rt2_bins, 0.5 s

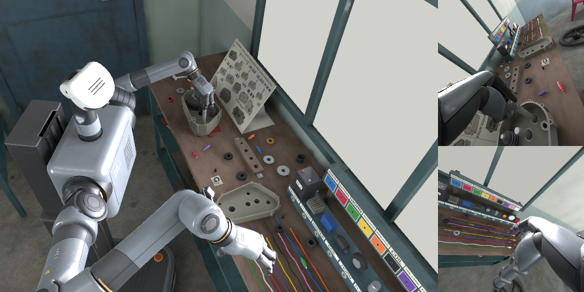R 517 -299 450, 0 0 -100, 100 0 0, 96, tips 17 -13 122, 29 106 123, 6 107 125, -18 107 121. L 326 533 174, 7 -4 -100, -85 51 -8, 4, tips 16 -35 123, 24 -56 125, 6 -55 125, -13 -42 57. Base. Camera 451 -707 1303, -2 66 -75, 99 9 5

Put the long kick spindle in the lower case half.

0 128 128 128 128 128 128 0 128 128 128 128 128 128 128 128 128 128 128 128 128 128 118 128 128 128 255 128 128 128 128 128 128 128 128 128 128 128 128 128 128 128
